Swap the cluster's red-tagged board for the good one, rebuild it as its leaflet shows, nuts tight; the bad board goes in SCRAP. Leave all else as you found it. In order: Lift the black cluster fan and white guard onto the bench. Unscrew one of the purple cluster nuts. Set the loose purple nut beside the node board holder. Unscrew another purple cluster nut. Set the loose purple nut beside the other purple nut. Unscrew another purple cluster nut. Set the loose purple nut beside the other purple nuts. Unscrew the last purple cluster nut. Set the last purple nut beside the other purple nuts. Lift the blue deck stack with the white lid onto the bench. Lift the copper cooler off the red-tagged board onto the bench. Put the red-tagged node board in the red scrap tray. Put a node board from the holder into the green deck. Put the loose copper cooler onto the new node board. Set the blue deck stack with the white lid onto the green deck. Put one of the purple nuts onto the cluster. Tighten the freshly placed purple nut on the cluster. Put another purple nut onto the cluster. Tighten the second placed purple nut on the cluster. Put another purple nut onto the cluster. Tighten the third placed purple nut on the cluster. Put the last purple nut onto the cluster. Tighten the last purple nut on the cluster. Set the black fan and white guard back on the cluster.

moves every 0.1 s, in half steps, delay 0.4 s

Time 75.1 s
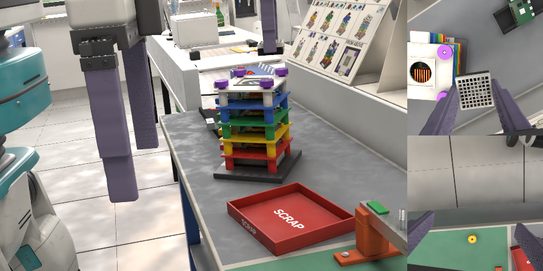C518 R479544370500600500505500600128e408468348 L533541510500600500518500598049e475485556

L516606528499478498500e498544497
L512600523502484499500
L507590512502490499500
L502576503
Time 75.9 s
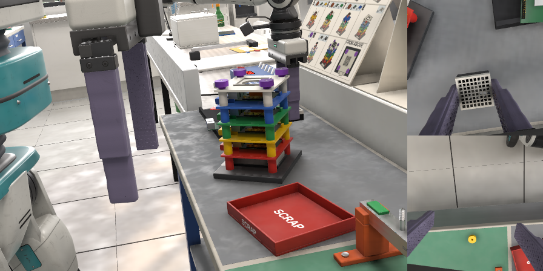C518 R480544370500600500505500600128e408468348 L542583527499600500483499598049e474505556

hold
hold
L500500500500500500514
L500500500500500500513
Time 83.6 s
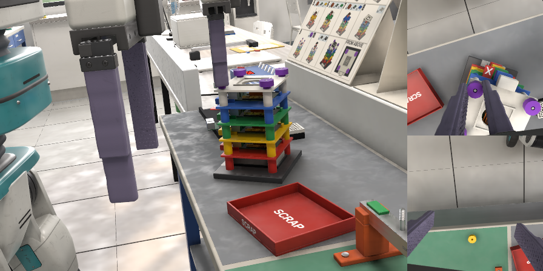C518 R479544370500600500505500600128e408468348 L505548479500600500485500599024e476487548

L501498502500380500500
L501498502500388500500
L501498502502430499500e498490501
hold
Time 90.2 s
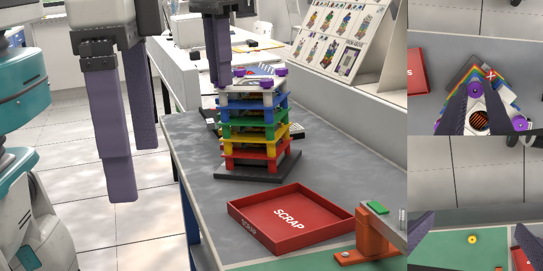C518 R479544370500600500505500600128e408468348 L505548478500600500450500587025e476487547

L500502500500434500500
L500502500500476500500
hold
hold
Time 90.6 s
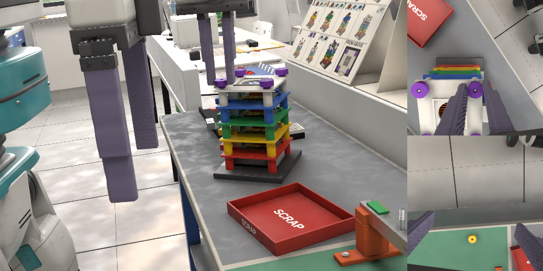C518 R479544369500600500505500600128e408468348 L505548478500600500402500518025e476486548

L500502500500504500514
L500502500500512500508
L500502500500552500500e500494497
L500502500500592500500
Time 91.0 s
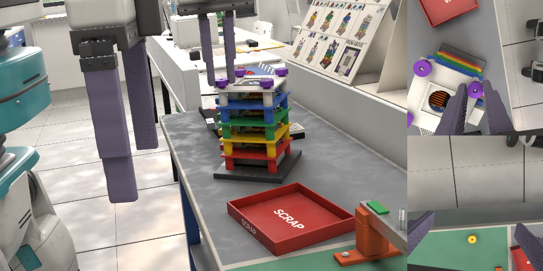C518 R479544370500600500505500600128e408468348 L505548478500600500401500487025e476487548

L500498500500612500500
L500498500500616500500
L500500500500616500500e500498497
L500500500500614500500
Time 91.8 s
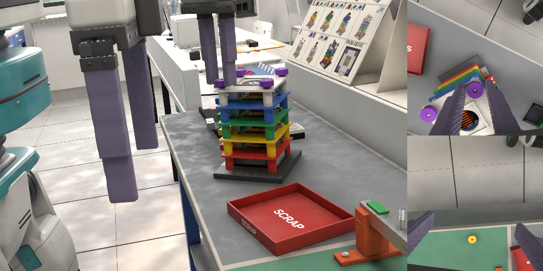C518 R479544370500600500505500600128e408468348 L505548479499600500438500579033e476487548

L500500500500614500500
L500500500500614500500
L500500500499616498500e500496503
L500500500499616498500
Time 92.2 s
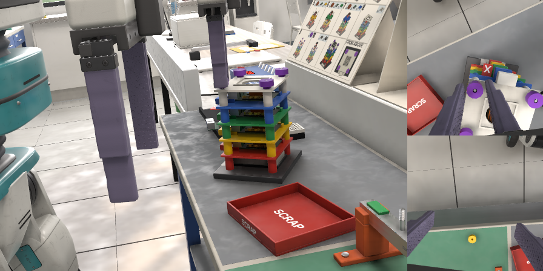C518 R480544370500600500505500600128e408468348 L505548479499600500520500598033e476488547

L500500500502614499500
L500500500502614499500
L500500500500616500500e500498500
L501500502500616500500
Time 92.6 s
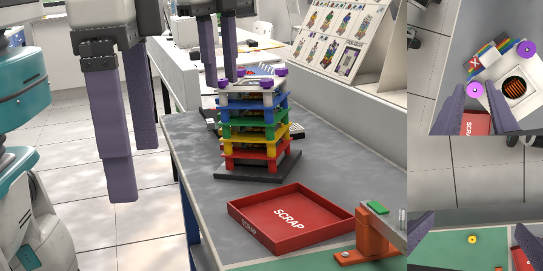C518 R479544370500600500505500600128e408468348 L505548478500600500588500548033e476488548

L501500502500616500500
L500500500500616500500
L500502500500614500500e500500500
L499502498500614500500
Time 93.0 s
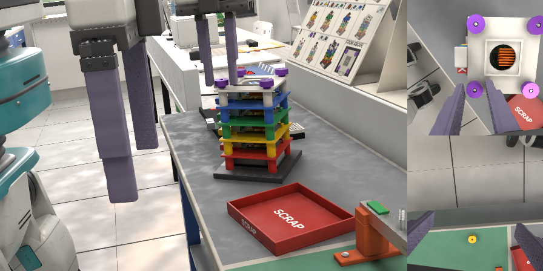C518 R479544370500600500505500600128e408469348 L505548478500600500593500464033e476488547

L500500500500616500500
L500500500500608500500e500498500
L500500500500566500500
L500500500500524500500
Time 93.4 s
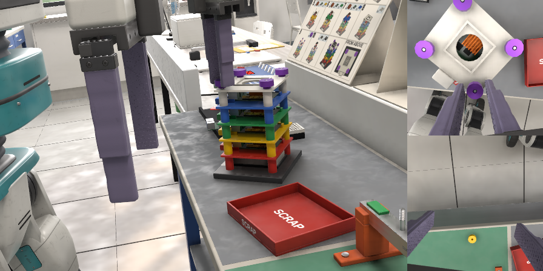C518 R480544370500600500505500600128e408468348 L505548479500600500532500405033e476489547

hold
hold
L500498500499498498488
hold
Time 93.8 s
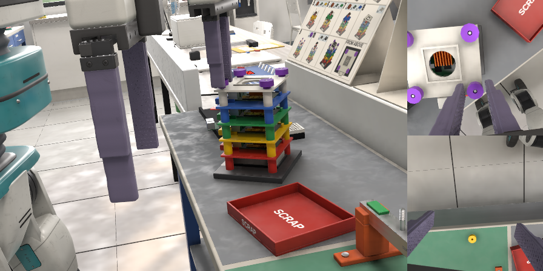C518 R480544370500600500505500600128e408468348 L505548478500600500462500408033e476489547

L500500500500500500500
hold
L500500500500492500500
L500500500500452500500
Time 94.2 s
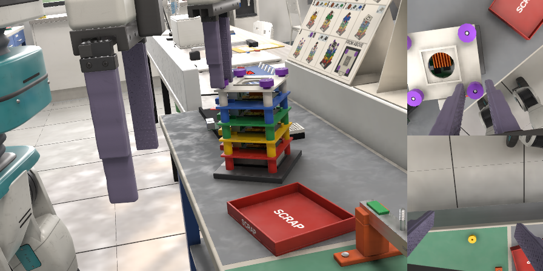C518 R479544370500600500505500600128e408468348 L505548478500600500460500408033e476489548

L500500500500408500500
L500500500500388500500e500496497
L500500500500384500500
L500500500500384500500
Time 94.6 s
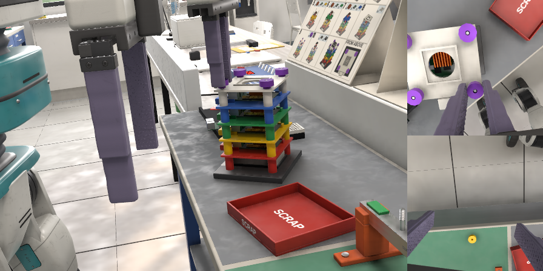C518 R479544370500600500505500600128e408468348 L505548478500600500463500407025e476489548

L500500500500384500500e500498500
L500500500500384500500
L500500500500384500500
L502500499500386500500e498494501
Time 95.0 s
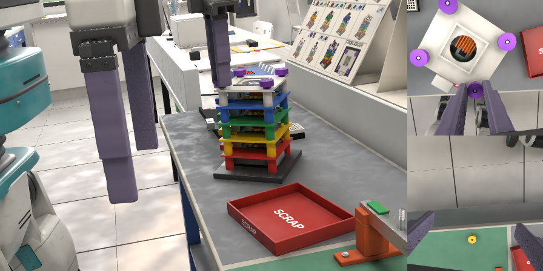C518 R479544370500600500505500600128e408469348 L505548479500600500538500407025e476489548

L502500499500386500500
L502500499500384500500
L502500499500384500500
L502500499500384500500e500498500
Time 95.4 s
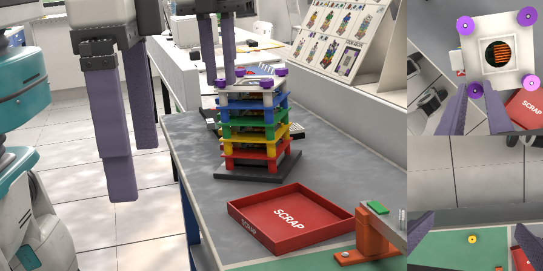C518 R479544370500600500505500600128e408468348 L505548479500600500595500470025e476489548

L502500499500384500500
L502500499499384498500e500494503
L502500499499384498500
L502500499500384500500
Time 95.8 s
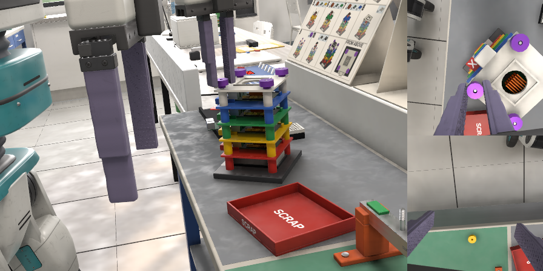C518 R479544370500600500505500600128e408469348 L505548479500600501585500553025e476488547

L502500499500384500500e500496497
L502500499500384500500
L500500500500384500500
L500500500500384500500e500496500
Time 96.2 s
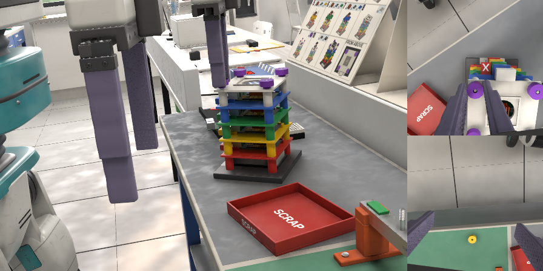C518 R479544370500600500505500600128e408468348 L505548479500600500514500599025e476488548

L499500498499384498500
L499500498499384498500
L502500499500392500500e500494497
L502500499500434500500
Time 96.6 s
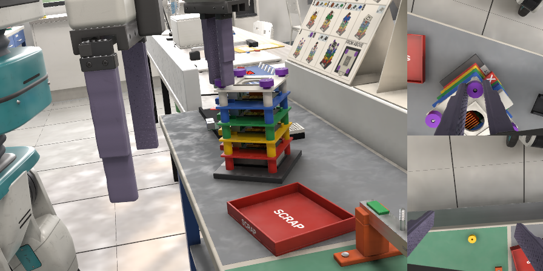C518 R480544370500600500505500600128e408468348 L505548479499600500433499574024e476487547

L502500499500476500500
hold
hold
L502500499499504498509
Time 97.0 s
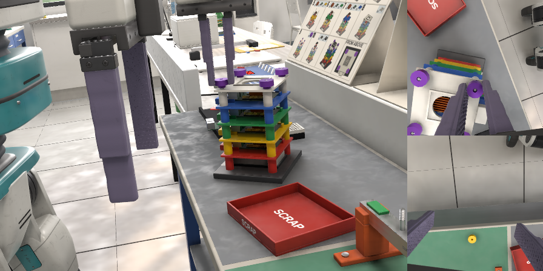C518 R479544370500600500505500600128e408468348 L505548479500600500400500498024e476486548

L502500499499514498500
L502500499500552500500
L502500499500594500500
L500500500500612500500
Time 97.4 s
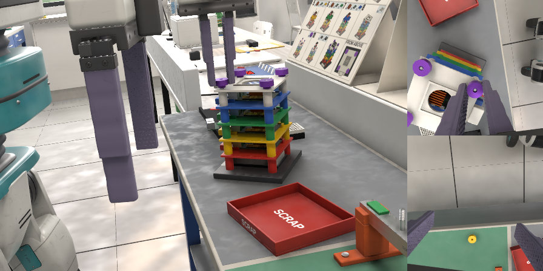C518 R479544370500600500505500600128e408468348 L505548479500600500401500487024e476486547

L498500501500614500500e500500500
L498500501500616500500
L500500500500616500500
L500502500500616500500e500500500
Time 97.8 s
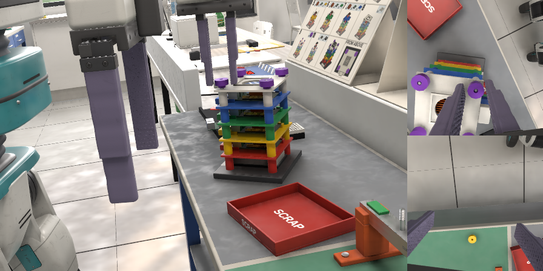C518 R479544369500600500505500600128e408468348 L505548478500600500403500525033e476487547

L500500500500616500500
L500500500500614500500
L500502500500614500500
L502500499500616500500e500500497
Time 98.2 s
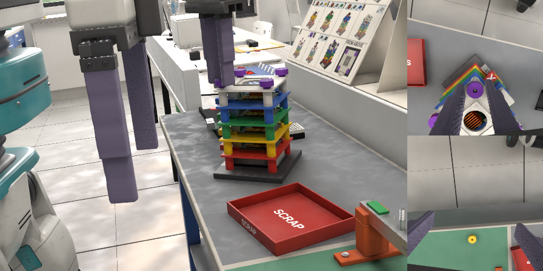C518 R479544370500600500505500600128e408469348 L505548479500600500456500590033e476488548

L500500500502616499500
L500500500502614499500
L500500500500614500500e500498500
L500500500500616500500
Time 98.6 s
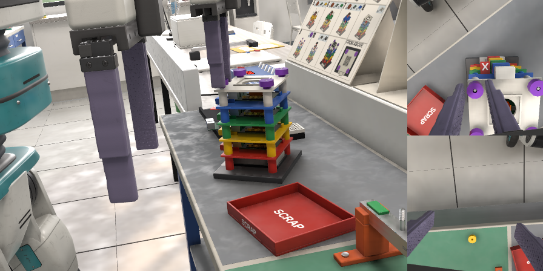C518 R479544370500600500505500600128e408468348 L505548478500600500541500591033e476488548

L500500500500616500500
L500500500500616500500
L500502500500614500500e500500500
L500500500500614500500
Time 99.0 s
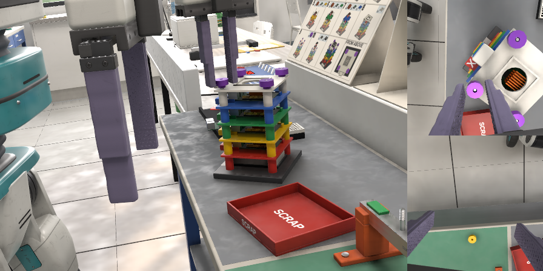C518 R479544370500600500505500600128e408468348 L505548478500600500596500528033e476488547

L501500502500616500500
L500500500500616500500e500498500
L500500500499616498500
L500500500499616498500
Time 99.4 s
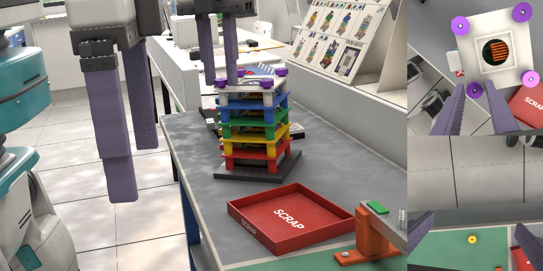C518 R479544370500600500505500600128e408468348 L505548478500600500583500444033e476489547

L500502500500606500500
L500500500500566500500
L500500500500524500500
hold
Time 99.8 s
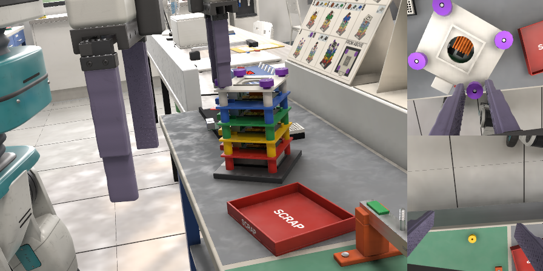C518 R480544369500600500505500600128e408468348 L505548478500600500511500401033e476489548

hold
L500500500500498500488
hold
L500500500500500500500
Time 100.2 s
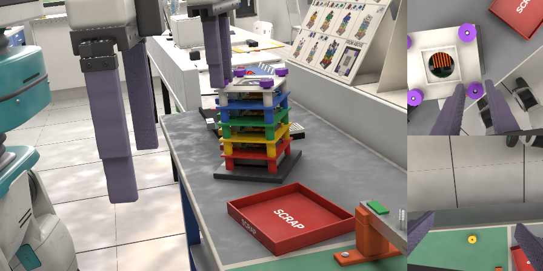C518 R479544370500600500505500600128e408468348 L505548479500600500460500408033e476490548

hold
hold
hold
L500500500500492500500
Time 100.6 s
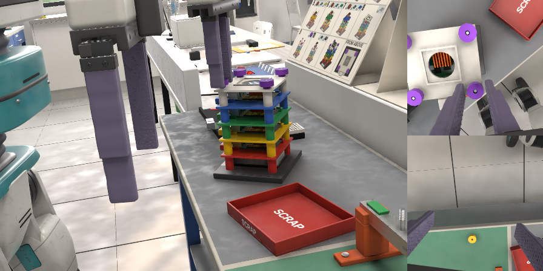C518 R479544370500600500505500600128e408468348 L505548479500600500461500408033e476490548

L500500500500452500500e500492497
L500500500500408500500
L500500500500388500500
L500500500500386500500
L500500500500384500500e500494500
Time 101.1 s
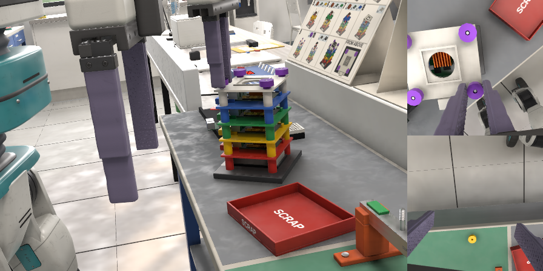C518 R479544370500600500505500600128e408468348 L505548478500600500463500407025e476490548

L500500500500384500500
L500500500500384500500
L500500500500384500500
L502500499500384500500e500496497
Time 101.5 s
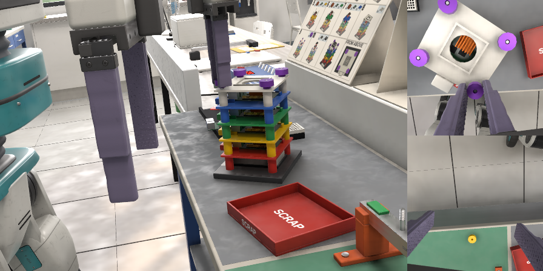C518 R479544370500600500505500600128e408469348 L505548479500600500537500407025e476489548

L502500499500384500500
L502500499500384500500
L502498499500384500500e498492501
L502498499500384500500
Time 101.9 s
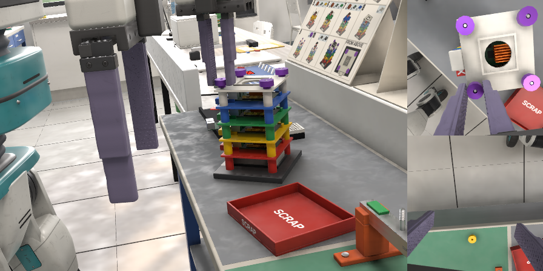C518 R479544370500600500505500600128e408468348 L505548479500600500595500469025e476489548

L502498499500384500500
L502498499500384500500
L502498499499384498500e500496503
L502498499499386498500
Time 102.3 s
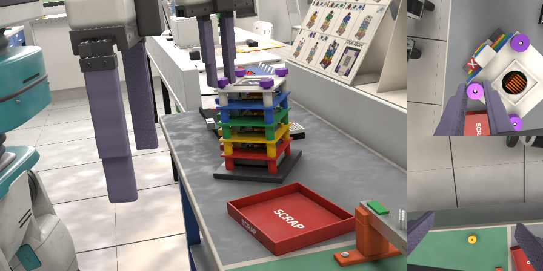C518 R479544370500600500505500600128e408468348 L505548479500600500585500553025e476488547

L502498499500386500500
L502498499500384500500e500494497
L503498500500384500500
L503498500500384500500
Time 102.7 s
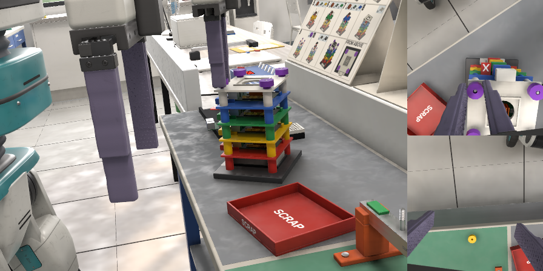C518 R480544370500600500505500600128e408468348 L505548479500600500513500599025e476488547

L503498500500384500500e498492504
L501498502500384500500
L501498502502392499500
L501498502502432499500
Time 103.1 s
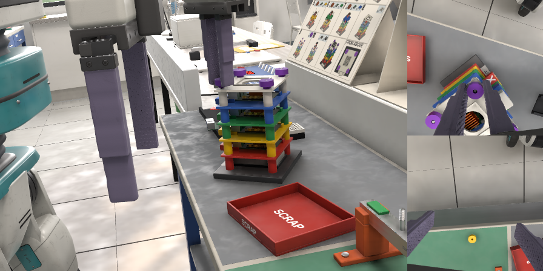C518 R480544370500600500505500600128e408468348 L505548478499600500433499574025e476487547

hold
L500498500500496500500
hold
hold
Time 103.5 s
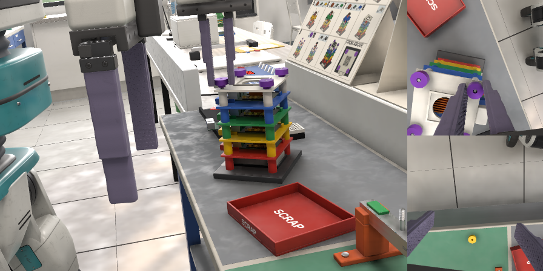C518 R479544369500600500505500600128e408469348 L505548478499600500400499499025e476486548

L500498500500502500514
L501498502500512500508
L501498502499552498500
L501500502499592498500
L501500502500612500500e500498500
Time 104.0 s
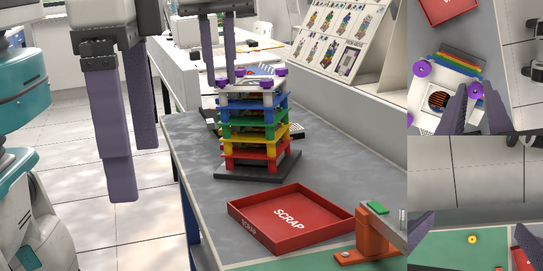C518 R480544370500600500505500600128e408469348 L505548478499600500401499488025e476486548

L500500500503616500500
L499500498502616499500
L499502498500616500500
L500502500500614500500e500500500
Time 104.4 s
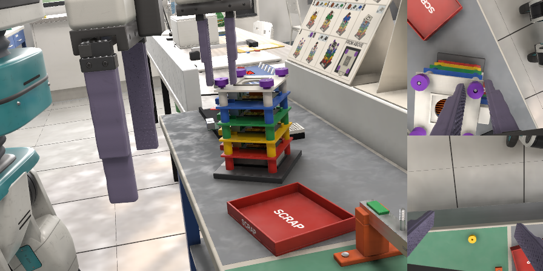C518 R479544370500600500505500600128e408469348 L505548479500600499403500525039e476487548

L500500500500614500500
L500498500500616500500
L500500500500616500500
L500500500500616500500e500498500
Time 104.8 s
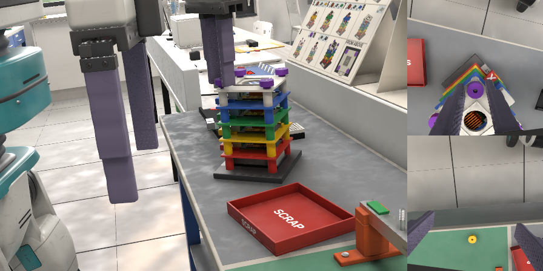C518 R479544369500600500505500600128e408468348 L505548479500600500457500590033e476488548

L500502500500614500500
L500500500500614500500
L500500500502616499500
L500500500502616499500e500500497
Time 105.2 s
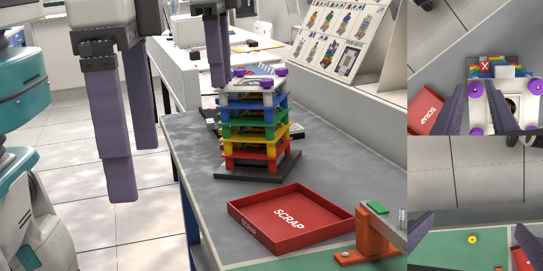C518 R479544370500600500505500600128e408468348 L505548478500600500541500591033e476488548

L500502500500616500500
L500500500500614500500e500496500
L500500500500614500500
L500500500500616500500
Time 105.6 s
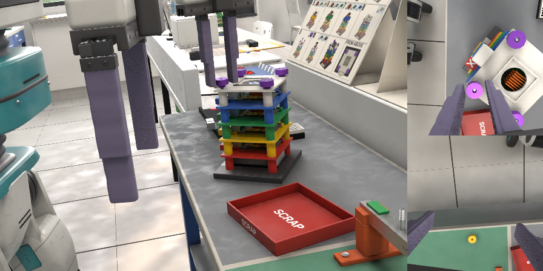C518 R480544370500600500505500600128e408468348 L505548479500600500596500528033e476489548

L500502500500616500500
L500500500500616500500e498496504
L500500500500614500500
L500498500500614500500
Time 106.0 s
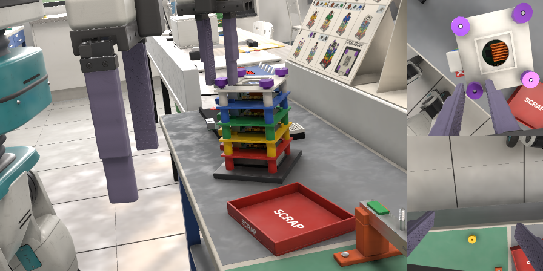C518 R479544370500600500505500600128e408468348 L505548478500600500583500444033e476488547

L500498500500608500500
L500500500499568498500
hold
hold
